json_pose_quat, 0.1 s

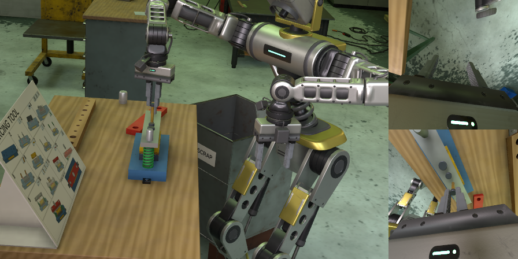R 463 -154 182, 1 0 -100, 60 -80 1, 13. L 380 281 142, 0 0 -100, -90 44 0, 68. Base. Camera 1493 1271 833, -60 -71 -38, -78 62 7
{"right": {"position": [0.463, -0.154, 0.182], "rotation": [0.002, 0.948, 0.318, 0.005], "gripper": 0.013}, "left": {"position": [0.380, 0.281, 0.142], "rotation": [0.001, -0.530, 0.848, -0.001], "gripper": 0.068}, "base": [0.000, 0.000, 0.000]}

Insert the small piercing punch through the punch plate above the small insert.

{"right": {"position": [0.463, -0.154, 0.177], "gripper": 0.007}, "left": {"rotation": [0.002, -0.530, 0.848, -0.002]}}
